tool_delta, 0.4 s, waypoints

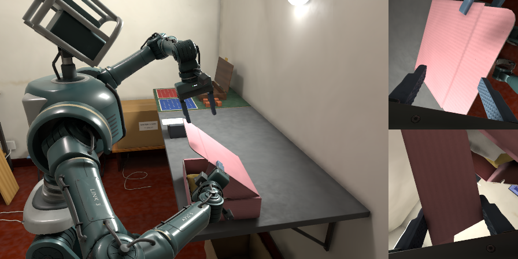R 53 496 791, 7 15 99, -63 77 -7, 70. L 22 340 898, 24 97 -1, -94 23 -24, 77. Base. Camera 666, 0 40 92, 100 0 0

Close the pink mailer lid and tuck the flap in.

R500501500500501501495 L564511522496497512503 B500500500
